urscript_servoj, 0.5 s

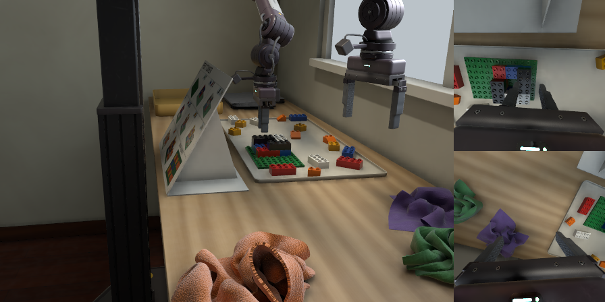R joints 83 71 -108 101 -66 -7 96, 415 -373 194, 0 0 -100, -39 92 1, 110. L joints 66 17 -117 100 -59 -28 -14, 295 40 78, 0 0 -100, 7 100 0, 40. Torso joints 869. Base. Camera -33 -1217 394, 16 94 -29, 99 -17 1
servoj([1.4458, 1.2306, -1.8886, 1.7606, -1.1491, -0.1186, 1.6797]) # right
rq_move(0) # right
servoj([1.1535, 0.3052, -2.0449, 1.7393, -1.0273, -0.4929, -0.2516]) # left
rq_move(161) # left
set_torso([0.869])
set_base([0.000, 0.000, 0.0000])

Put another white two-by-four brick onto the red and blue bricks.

servoj([1.4465, 1.2324, -1.8884, 1.7607, -1.1494, -0.1177, 1.6779]) # right
servoj([1.2919, 0.6361, -2.1884, 1.8863, -0.8640, -0.4430, -0.8449]) # left
rq_move(150) # left
